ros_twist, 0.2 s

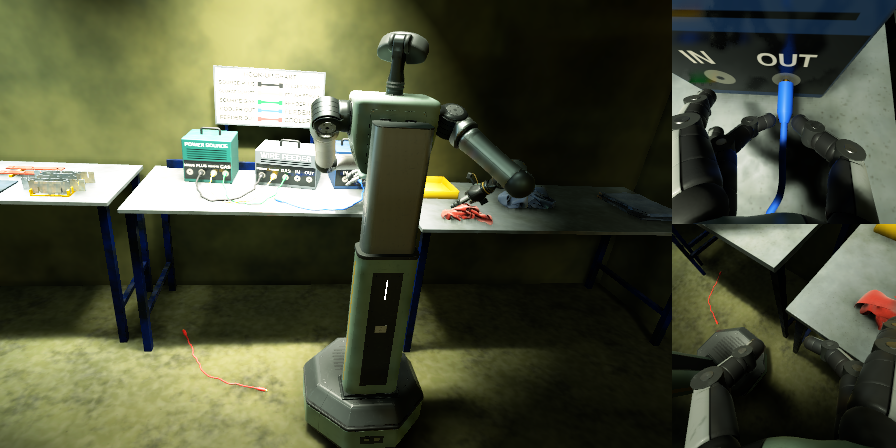R 237 -408 983, 54 48 -69, 67 -74 0, 43, tips 0 -31 144, 23 101 131, 0 30 146, -23 100 131. L 709 -52 915, 66 8 -75, 3 -100 -8, 17, tips 0 18 143, 23 -77 145, 0 -17 145, -23 -78 146. Base. Camera -1516 415 1669, 90 -14 -41, -12 -99 7

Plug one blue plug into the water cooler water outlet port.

right_twist: {linear: {x: 0.000, y: 0.000, z: 0.000}, angular: {x: 0.00, y: 0.00, z: 0.00}}
right_gripper: {position: 0.043}
right_thumb: {thumb_x: 0.000, thumb_y: 0.000, thumb_z: 0.000}
right_index: {index_x: 0.000, index_y: 0.000, index_z: 0.000}
right_middle: {middle_x: 0.000, middle_y: 0.000, middle_z: 0.000}
right_ring: {ring_x: 0.000, ring_y: 0.000, ring_z: 0.000}
left_twist: {linear: {x: -0.005, y: 0.001, z: -0.001}, angular: {x: 0.00, y: -0.03, z: 0.00}}
left_gripper: {position: 0.020}
left_thumb: {thumb_x: 0.000, thumb_y: 0.014, thumb_z: 0.006}
left_index: {index_x: 0.000, index_y: -0.064, index_z: -0.035}
left_middle: {middle_x: 0.000, middle_y: -0.006, middle_z: 0.005}
left_ring: {ring_x: 0.000, ring_y: -0.084, ring_z: -0.042}
cmd_vel: {linear: {x: 0.000, y: 0.000}, angular: {z: 0.00}}
